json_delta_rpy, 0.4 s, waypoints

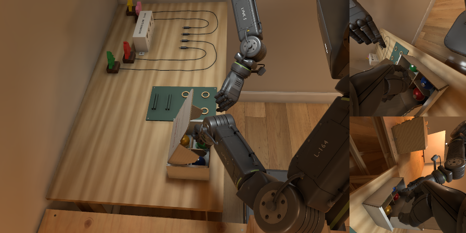R 362 -35 176, 62 1 -79, -1 100 0, 15, tips 13 20 104, 13 59 105, 5 36 62, -8 34 55, -18 33 50. L 414 111 132, 40 23 -89, 1 97 26, 0, tips 28 -66 79, 24 -92 102, 5 -34 53, -9 -32 49, -19 -31 46. Base. Camera 344 646 983, 15 -61 -78, -99 -12 -10

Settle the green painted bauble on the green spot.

{"right": {"position": {"x": 0.4, "y": -0.6, "z": 0.3}, "grip": 0.20, "thumb": {"thumb_x": 0.0, "thumb_y": -0.6, "thumb_z": 0.0}, "index": {"index_x": -0.1, "index_y": 0.9, "index_z": 0.0}, "middle": {"middle_x": 0.0, "middle_y": 0.1, "middle_z": 0.6}, "ring": {"ring_x": -0.3, "ring_y": 0.1, "ring_z": -0.2}, "little": {"little_x": 0.1, "little_y": 0.1, "little_z": 0.4}}, "left": {"position": {"x": 22.5, "y": -37.4, "z": -35.4}, "rotation": {"roll": -0.3, "pitch": -0.9, "yaw": -1.0}, "thumb": {"thumb_x": 0.0, "thumb_y": 0.1, "thumb_z": 0.0}, "middle": {"middle_x": 0.0, "middle_y": 0.0, "middle_z": -0.1}, "ring": {"ring_x": 0.0, "ring_y": -0.1, "ring_z": -0.1}, "little": {"little_x": 0.2, "little_y": 0.0, "little_z": -0.1}}, "base": {"forward": 0.2, "left": 0.1, "turn_left": 0.0}}
